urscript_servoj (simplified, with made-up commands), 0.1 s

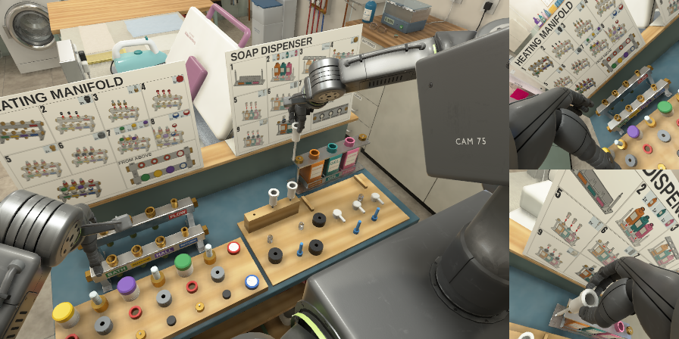R joints 122 36 -124 104 73 -64 86, 577 -163 298, 0 0 -100, 97 -25 0, 22, tips 13 21 104, 20 56 105, 4 56 105, -8 34 48, -18 35 43. L joints 134 96 -114 134 78 -79 39, 401 348 332, 0 0 -100, -100 0 0, 81, tips 13 10 103, 18 -89 104, 3 -90 105, -11 -90 102, -24 -88 86. Torso joints 830. Base. Camera 17 250 794, 64 -33 -69, -45 -89 1
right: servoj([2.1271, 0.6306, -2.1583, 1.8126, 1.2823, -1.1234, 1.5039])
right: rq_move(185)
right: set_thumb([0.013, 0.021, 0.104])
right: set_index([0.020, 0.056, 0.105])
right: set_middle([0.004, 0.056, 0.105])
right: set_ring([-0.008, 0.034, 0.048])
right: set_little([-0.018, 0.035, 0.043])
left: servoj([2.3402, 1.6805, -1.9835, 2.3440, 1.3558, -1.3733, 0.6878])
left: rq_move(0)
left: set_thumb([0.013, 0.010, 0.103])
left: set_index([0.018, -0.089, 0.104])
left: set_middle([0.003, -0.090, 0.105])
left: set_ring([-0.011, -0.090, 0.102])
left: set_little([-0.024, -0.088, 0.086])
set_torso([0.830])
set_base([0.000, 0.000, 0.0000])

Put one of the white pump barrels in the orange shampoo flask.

right: servoj([2.1357, 0.7463, -2.1806, 1.7245, 1.3083, -1.0712, 1.3042])
right: rq_move(231)
right: set_thumb([0.014, 0.035, 0.100])
right: set_index([0.019, 0.048, 0.103])
right: set_middle([0.004, 0.048, 0.102])
right: set_ring([-0.009, 0.035, 0.047])
right: set_little([-0.018, 0.034, 0.044])
left: servoj([2.3397, 1.6789, -1.9841, 2.3438, 1.3546, -1.3733, 0.6892])
set_base([0.000, 0.000, -0.0006])
